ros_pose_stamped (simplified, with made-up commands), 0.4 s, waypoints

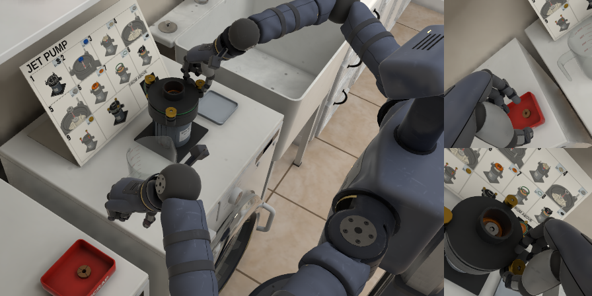R 586 -118 178, 0 0 -100, 100 0 0, 19, tips 17 23 124, 15 71 125, 6 43 74, -10 40 66, -21 39 60. L 463 324 215, 0 -1 -100, -100 0 0, 25, tips 14 -19 125, 15 -74 125, 7 -43 74, -10 -40 66, -22 -39 60. Base. Camera 119 760 1059, 26 -61 -75, -87 -49 11
right_pose: {position: {x: 0.5858, y: -0.1179, z: 0.1780}, orientation: {x: -0.706, y: -0.708, z: 0.001, w: 0.001}}
right_gripper: {position: 0.0190}
right_thumb: {thumb_x: 0.0168, thumb_y: 0.0230, thumb_z: 0.1242}
right_index: {index_x: 0.0148, index_y: 0.0710, index_z: 0.1253}
right_middle: {middle_x: 0.0063, middle_y: 0.0430, middle_z: 0.0742}
right_ring: {ring_x: -0.0098, ring_y: 0.0400, ring_z: 0.0663}
right_little: {little_x: -0.0210, little_y: 0.0387, little_z: 0.0599}
left_pose: {position: {x: 0.4626, y: 0.3244, z: 0.2148}, orientation: {x: 0.707, y: -0.707, z: 0.002, w: 0.002}}
left_gripper: {position: 0.0253}
left_thumb: {thumb_x: 0.0145, thumb_y: -0.0186, thumb_z: 0.1246}
left_index: {index_x: 0.0149, index_y: -0.0743, index_z: 0.1253}
left_middle: {middle_x: 0.0065, middle_y: -0.0434, middle_z: 0.0737}
left_ring: {ring_x: -0.0101, ring_y: -0.0404, ring_z: 0.0664}
left_little: {little_x: -0.0215, little_y: -0.0393, little_z: 0.0598}
base: {forward: 0.0000, left: 0.0000, turn_left: 0.000}

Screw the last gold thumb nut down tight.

right_pose: {position: {x: 0.5816, y: -0.1271, z: 0.1778}, orientation: {x: -0.706, y: -0.708, z: 0.000, w: 0.001}}
right_gripper: {position: 0.0185}
right_thumb: {thumb_x: 0.0155, thumb_y: 0.0231, thumb_z: 0.1243}
right_index: {index_x: 0.0144, index_y: 0.0697, index_z: 0.1248}
right_middle: {middle_x: 0.0062, middle_y: 0.0431, middle_z: 0.0744}
right_ring: {ring_x: -0.0098, ring_y: 0.0400, ring_z: 0.0655}
right_little: {little_x: -0.0208, little_y: 0.0386, little_z: 0.0599}
left_pose: {position: {x: 0.4617, y: 0.3219, z: 0.2161}, orientation: {x: 0.707, y: -0.707, z: 0.002, w: 0.001}}
left_gripper: {position: 0.0258}
left_thumb: {thumb_x: 0.0146, thumb_y: -0.0186, thumb_z: 0.1247}
left_middle: {middle_x: 0.0065, middle_y: -0.0435, middle_z: 0.0739}
left_ring: {ring_x: -0.0101, ring_y: -0.0406, ring_z: 0.0664}
left_little: {little_x: -0.0213, little_y: -0.0393, little_z: 0.0598}
